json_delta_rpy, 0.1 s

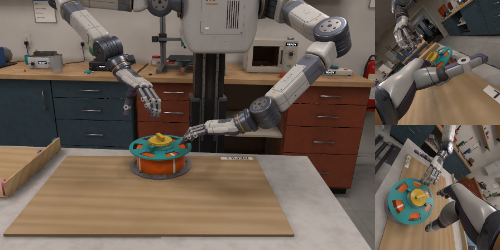R 372 -298 990, 19 -1 -98, 50 86 9, 93, tips 15 -9 124, 21 97 127, 4 102 125, -12 102 122, -27 101 104. L 416 -101 877, -14 -35 -93, 35 86 -38, 86, tips 120 -12 55, 22 -110 123, 2 -116 121, -14 -120 116, -34 -118 92. Base. Camera 1322 -275 1280, -94 12 -33, 12 99 1

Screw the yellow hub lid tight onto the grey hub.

{"right": {"position": {"x": 0.2, "y": -4.7, "z": 2.4}, "rotation": {"roll": 0.5, "pitch": -0.8, "yaw": -1.5}, "grip": 0.99}, "left": {"position": {"x": 1.6, "y": 4.2, "z": 2.2}}}
